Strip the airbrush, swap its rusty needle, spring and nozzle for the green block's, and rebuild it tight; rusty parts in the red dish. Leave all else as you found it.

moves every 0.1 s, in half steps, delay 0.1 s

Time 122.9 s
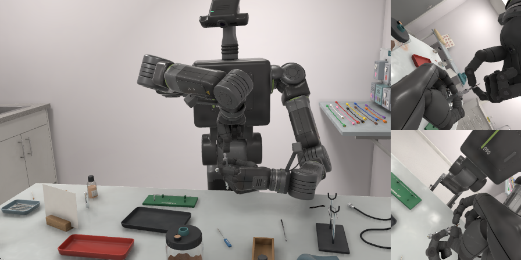C514 R517576483501600506506494600000t518535606i522555608m506545563r490543556l478542551e468522511 L514584484430482569571500571000t518465606i519445608m507455563r490457556l478458551e596605538

R498498501500602500500t499498500i497505500r500498506l500499504e392522518
R498498501502606499500i497503500m500500506r500499504l501497504e383532528
R498496501501606497500i497501500m500500506r500497504l501498505
R498496501499608498500r500499505l500500503
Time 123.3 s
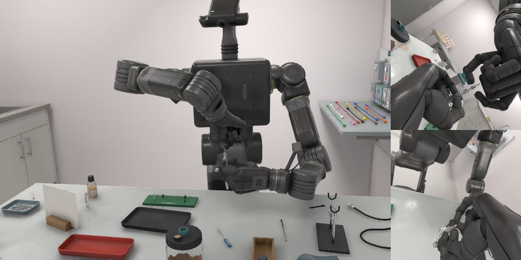C514 R517577482504600505568494573006t518531606i520562608m506544569r490541561l478540555e448526514 L514584483430482569571500571000t518465606i519445608m507455563r490457556l478458551e596605538

R500496500499608498500i498500500m500500503l500500503e412470552
R500496500499604498500r500501503
R500496500499598498500m500500501
R501496502501590497500l501500501e480420544
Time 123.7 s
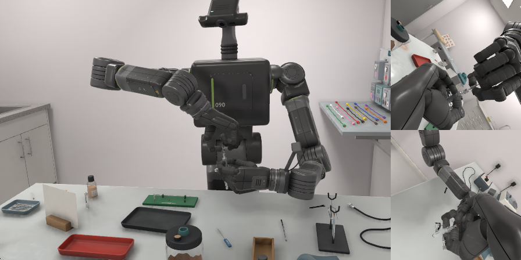C514 R516576482506600501600494506006t518532606i518562608m506544574r490540565l478539559e429521524 L514584484430482569571500571000t518465606i519445608m507455563r490457556l478458551e596605538

R502496504501574497500
R501496502500564500500
R503498503500560500500e571376532
R503498503500550500500
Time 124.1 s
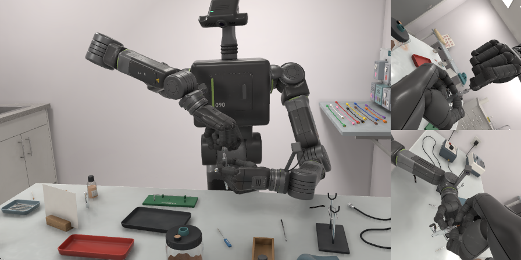C514 R516576481507600497587493452006t518532606i518562608m506544574r490540566l479539560e429503532 L514584484430482569571500571000t518465606i519445608m507455563r490457556l478458551e596605538

R501496502500540500500e597398531
R499498503502534499500e579432524
R497498503502532499500e540470511
R499500503502532499500
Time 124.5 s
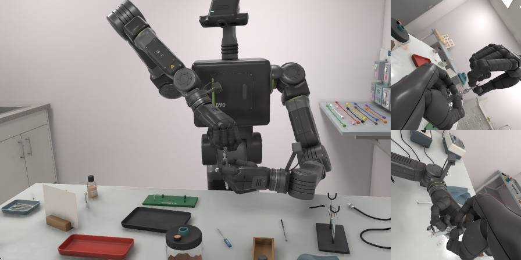C514 R516576482506600495569493428006t518532606i518562608m506544574r490540566l479539560e447482539 L514584484430482569571500571000t518465606i519445608m507455563r490457556l478458551e596605538

R500496500500532500500e477522488
R498498501500534500500
R499498503500558500500
R500498504500588500500e534510474
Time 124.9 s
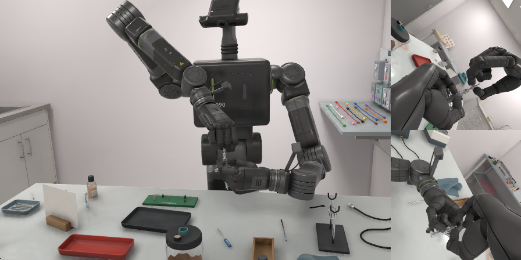C514 R515576481505600495550493414006t518532606i518562608m506544574r490540566l479539560e445484537 L514584483430482569571500571000t518465606i519445608m507455563r490457556l478458551e595605538

R502496505500604500500e550518460
R502498504500606500500e566520455
R502498504503590501500e560528458
R500500504503568501500e542534462
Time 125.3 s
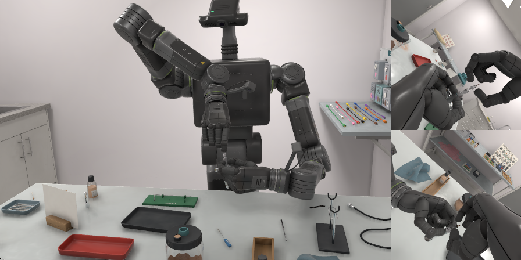C514 R515576482501600493486493401006t518532606i518562608m506544574r490540566l479539560e454487530 L514584484430482569571500571000t518465606i519445608m507455563r490457556l478458551e596605538

R499500507503540501500
R498498505500516500500
Re500506496
hold
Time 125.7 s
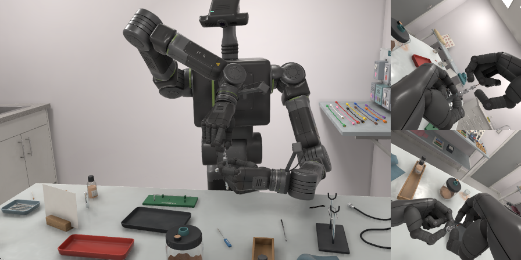C514 R515576482499600494454494411006t518532606i518562608m506544574r490540566l479539560e460491526 L514584483430482569571500571000t518465606i519445608m507455563r490457556l478458551e596605538

hold
hold
hold
hold
R498498501
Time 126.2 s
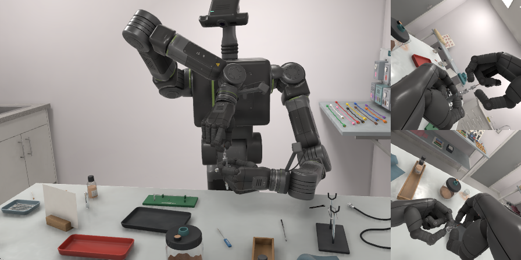C514 R515576482499600494455494411006t518532606i518562608m506544574r490540566l479539560e459492525 L514584484430482569571500571000t518465606i519445608m507455563r490457556l478458551e596605538

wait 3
R501498502501498502500t500505500i501495500e497508497
R501498502502496504500e493512494
R499498503501494502500i501495500e488516492
R499496503500490500500i500495500e480514494
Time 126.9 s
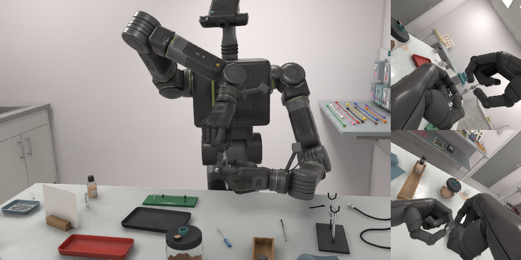C514 R515576482498600495456494410001t518535606i519559608m506544574r490540566l479539560e459493525 L514584484430482569571500571000t518465606i519445608m507455563r490457556l478458551e596605538

R500498504500480500500t500501500i500495500
R499498503500466500500t500496500i501495499
R501498502500448500500t500499500i500499499
R500498500499434498500t500502498i500498498m500500497r500500498l500500498
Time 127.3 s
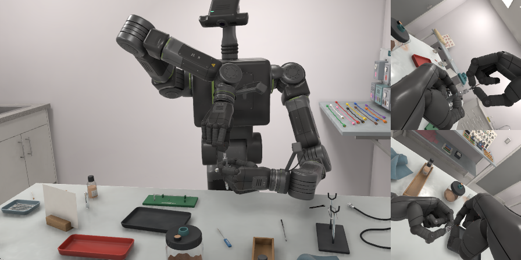C514 R515576482498600495469494405000t518536606i519554608m506544574r490540566l479539560e453496524 L514584483430482569571500571000t518465606i519446608m507455563r490457556l478458551e596605538

R500498500499430498500t500502499i500499499r500500497e426518522
R501498502499428498500i500499499m500500497l500500497
R501498502499428498500t500501500i500498499m500500497r500500497
R501498502500426500500t500502499m500500497r500500497l501500498e444520521
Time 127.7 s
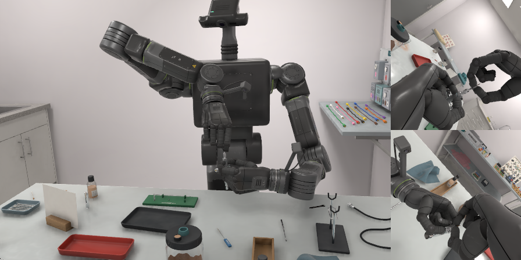C514 R515576482501600495517494402000t518536605i519553607m506544571r490540563l479539558e439499528 L514584484430482569571500571000t518465606i519446608m507455563r490457556l478458551e596605538

R501498502500428500500i500497498m500500497l501501498
R503498501500430500500t501503498i501497498m500500497r500500497l501501498
R503500501499434498500m500500497l500500498
R503498501497436499500t500505498i501495498m500500497r500501497l500500498e470554496
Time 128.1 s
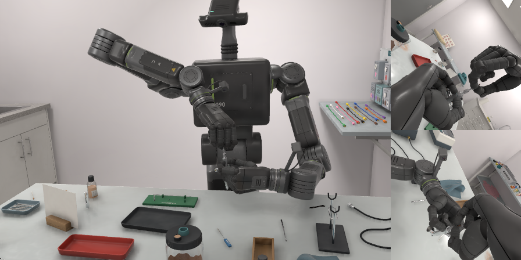C514 R515576482504600497563495423000t518536605i519553607m507544568r490540560l479540555e429503532 L514584484430482569571500571000t518465606i519446608m507455563r490457556l478458551e595605538

R503498501497434499500t500505499m500500497l500500498e467590484
R502498504500430500500l500501498e477600477
R502498504500428500500m500501498r499501498
R502500504499426498500l500501499
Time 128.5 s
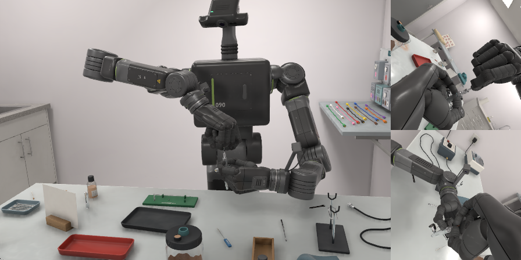C514 R516576482506600498591494460000t518536606i519553608m507544564r490541558l479540552e424519529 L514584484430482569570500571000t518465606i519445608m507455563r490457556l478458551e596605538

R504498505499426498500
R504498505498426501500r500502499l500501499
R504500505498426501500e550524465
R503500503498426501500
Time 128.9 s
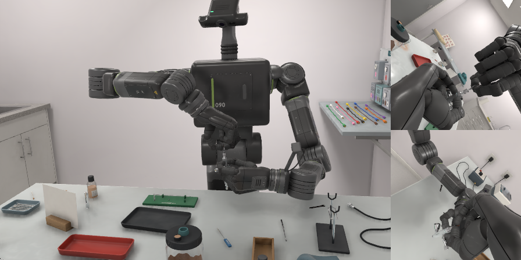C514 R516576482507600501599493511000t518536606i519553608m507545563r490542556l478541551e429530523 L514584484430482569571500571000t518465606i519445608m507455563r490457556l478458551e596605538

R503500503500426500500
R502498504500426500500
R502500504500428500500e574504469
R502500504498428501500
